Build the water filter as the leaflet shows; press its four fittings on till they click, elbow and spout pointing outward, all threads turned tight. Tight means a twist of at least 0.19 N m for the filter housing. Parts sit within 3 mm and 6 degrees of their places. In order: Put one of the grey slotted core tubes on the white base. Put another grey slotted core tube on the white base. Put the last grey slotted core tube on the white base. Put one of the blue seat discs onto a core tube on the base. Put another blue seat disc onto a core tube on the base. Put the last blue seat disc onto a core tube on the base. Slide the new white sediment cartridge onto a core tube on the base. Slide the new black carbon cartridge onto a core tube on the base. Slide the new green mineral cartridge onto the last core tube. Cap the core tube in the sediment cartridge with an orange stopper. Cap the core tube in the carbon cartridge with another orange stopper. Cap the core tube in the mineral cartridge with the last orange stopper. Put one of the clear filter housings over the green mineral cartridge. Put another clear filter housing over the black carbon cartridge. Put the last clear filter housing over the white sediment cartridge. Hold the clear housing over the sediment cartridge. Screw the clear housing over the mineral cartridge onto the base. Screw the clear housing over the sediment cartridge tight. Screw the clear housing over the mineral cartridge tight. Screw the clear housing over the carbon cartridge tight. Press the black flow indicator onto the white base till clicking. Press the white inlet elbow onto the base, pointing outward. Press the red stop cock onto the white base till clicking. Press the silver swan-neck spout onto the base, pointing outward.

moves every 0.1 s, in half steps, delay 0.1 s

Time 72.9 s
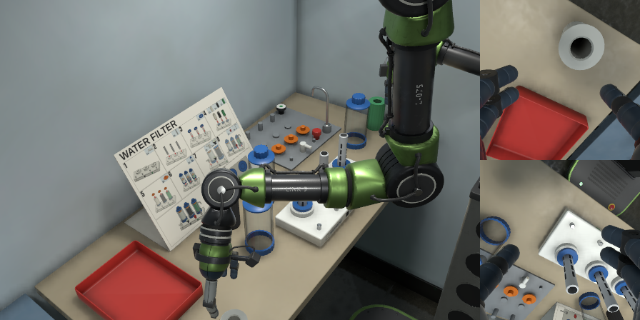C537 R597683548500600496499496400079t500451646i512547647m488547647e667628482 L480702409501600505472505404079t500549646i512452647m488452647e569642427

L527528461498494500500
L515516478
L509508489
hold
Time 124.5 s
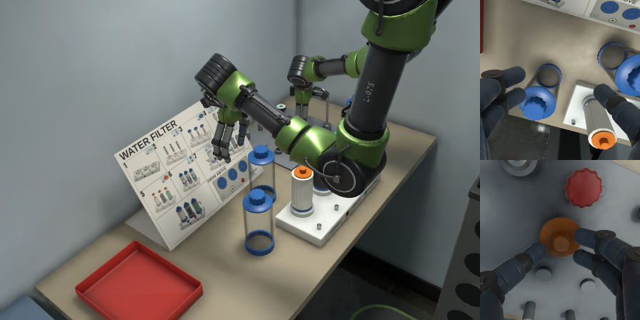C537 R542730608499600495475495403023t500480645i512521646m488519647e594633541 L485676501491600495550508586066t500542646i512459647m488459647e546642435

R502506498t500505500i500496500m500494500
Rt500505500i500496500m500494500
Rt500505500i500496500m500494500
Rt500505500i500496500m500494499
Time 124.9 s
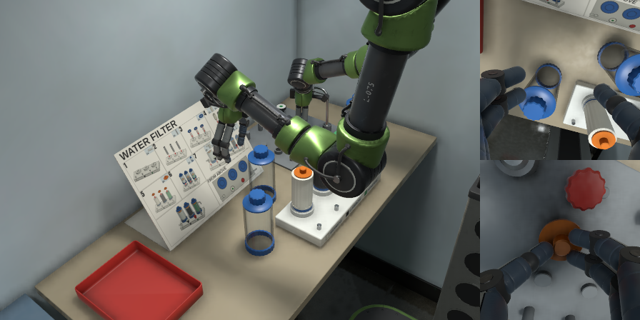C537 R542732608499600495475495403012t500486645i512516646m488512647e593632542 L485676501491600495550508586066t500542646i512459647m488459647e546642435

Rt500499500i500495500m500499499
Rt500503499i500499500m500497499
Rt500506497i500497498m500495498
Rt500508497
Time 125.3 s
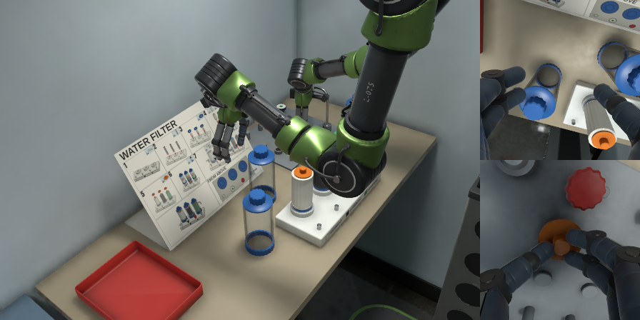C537 R542732608499600495475495403009t500486646i512515647m488511647e593632542 L485676501491600495550508586066t500542646i512459647m488459647e546642435

Ri500496498
Rt500506498m500495498
hold
hold
R502486498
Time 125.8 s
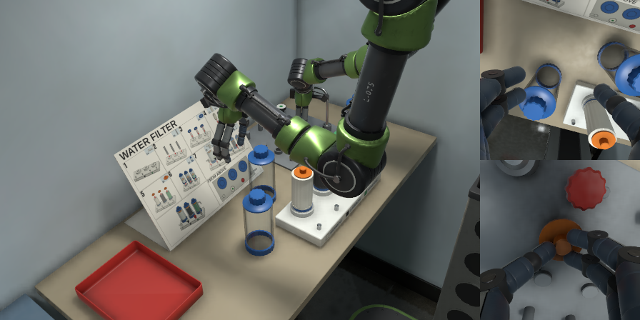C537 R542732608499600495475495403008t500488645i512515646m488510647e593632542 L485676501491600495550508586066t500542646i512459647m488459647e546642435

R502472498
R502456498
R501444494500498500500
R497446477498494500500
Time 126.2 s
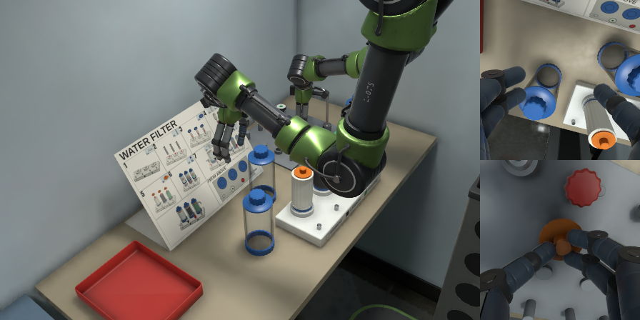C537 R542728608499600495475495403008t500488645i512515646m488510647e595633541 L485676501491600495550508586066t500542646i512459647m488459647e546642435

R492450455498488500500
R492448420500482500500
R496436395500478500500
R510416376500476502500t500507497i500494498m500494498
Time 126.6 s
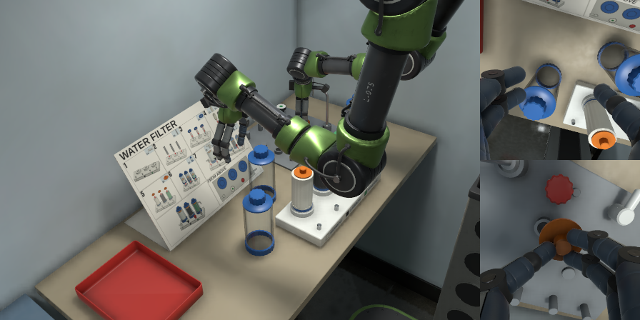C537 R541720601499600495481495402008t500488645i512515646m488510647e600637534 L485676501491600495550508586066t500542646i512459647m488459647e546642435

R527400370500478502500i500493498
R549392373500482502500t500508497
R561388377500484502500m500494498
R570392378500484502500
